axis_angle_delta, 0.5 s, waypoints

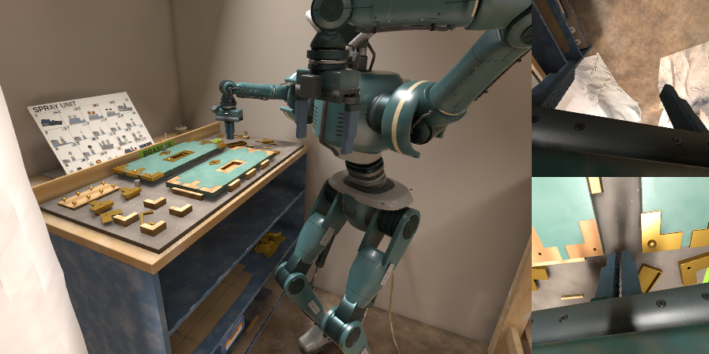R 170 -563 87, 0 1 -100, 58 -82 -1, 5. L 385 238 301, 0 0 -100, 0 100 0, 110. Base. Camera 779 650 461, -51 -77 -39, -84 55 -1

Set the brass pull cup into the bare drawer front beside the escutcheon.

right position: -6.6 -7.0 -1.1; rotation: -0.01 0.01 -1.00 31.7; gripper: 0.8
left position: 0.0 0.0 0.1
